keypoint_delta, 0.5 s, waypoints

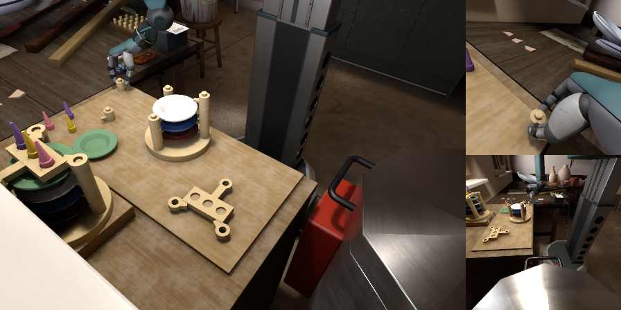R -328 529 865, -13 93 -35, -94 0 34, 11, tips 15 29 125, 15 66 125, 7 44 70. Camera 1294, 4 70 72, 100 -5 0

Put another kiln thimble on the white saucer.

R501464467511510530529510516t500504499i500496499m500500500
